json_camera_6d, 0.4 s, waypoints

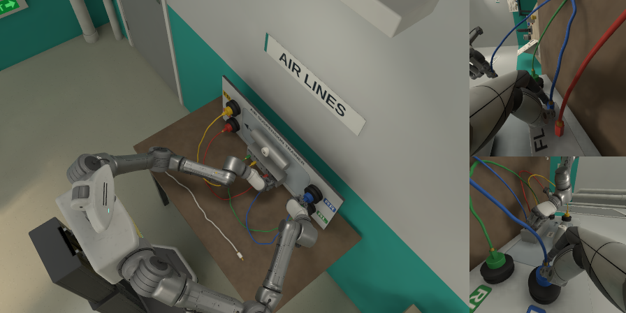R 292 196 1593, 56 -23 80, -73 -60 34, 1, tips 17 38 133, 18 61 137, 7 49 68, -11 47 60. L 175 128 1806, 71 -4 70, -46 -78 43, 0, tips 17 -41 133, 17 -64 137, 7 -49 68, -11 -47 60. Base. Camera 2493, 1 -50 -87
{"right": {"position": [0.292, 0.196, 1.593], "rotation": [-0.399, 0.769, 0.498, -0.727, -0.597, 0.339], "gripper": 0.001, "thumb": [0.017, 0.038, 0.133], "index": [0.018, 0.061, 0.137], "middle": [0.007, 0.049, 0.068], "ring": [-0.011, 0.047, 0.060]}, "left": {"position": [0.175, 0.128, 1.806], "rotation": [-0.532, 0.627, 0.569, -0.462, -0.778, 0.425], "gripper": 0.000, "thumb": [0.017, -0.041, 0.133], "index": [0.017, -0.064, 0.137], "middle": [0.007, -0.049, 0.068], "ring": [-0.011, -0.047, 0.060]}, "base": [0.000, 0.000, 0.000]}

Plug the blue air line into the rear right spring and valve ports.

{"right": {"position": [0.294, 0.195, 1.593], "rotation": [-0.400, 0.768, 0.501, -0.725, -0.599, 0.340], "gripper": 0.000, "thumb": [0.023, 0.073, 0.115], "index": [0.026, 0.022, 0.115], "middle": [0.007, 0.049, 0.068], "ring": [-0.011, 0.047, 0.060]}, "left": {"position": [0.175, 0.133, 1.804], "rotation": [-0.521, 0.646, 0.558, -0.501, -0.761, 0.412], "gripper": 0.002, "thumb": [0.017, -0.039, 0.132], "index": [0.017, -0.066, 0.137], "middle": [0.007, -0.049, 0.068], "ring": [-0.011, -0.047, 0.059]}, "base": [0.000, 0.000, 0.000]}
